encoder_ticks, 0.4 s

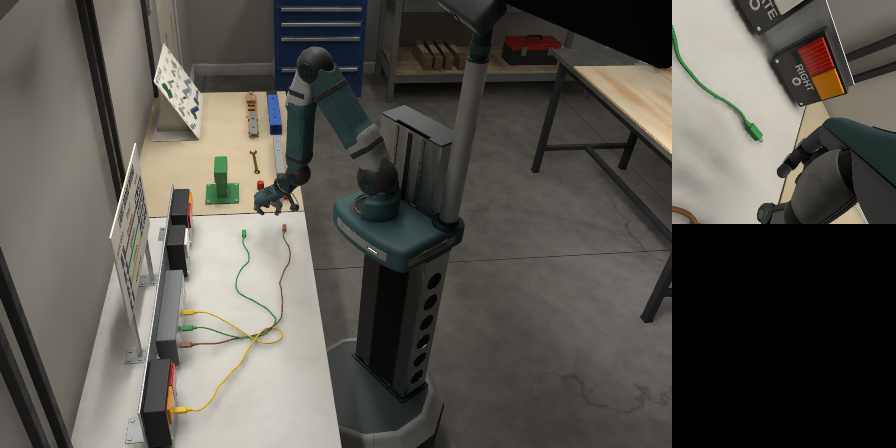R joints 72 33 145 -38 -37, 174 -374 82, -30 -26 -92, 73 -68 -5, 19, tips 15 23 124, 16 71 125, 6 43 74. Torso joints 688. Base. Camera 1075 1021 1256, -52 -61 -59, -78 63 4
2865,2418,3696,1619,1626,19,15,23,124,16,71,125,6,43,74,688,0,0,2048

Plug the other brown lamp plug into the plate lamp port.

2929,2511,3696,1523,1629,20,15,23,124,16,71,125,6,43,74,688,0,0,2048
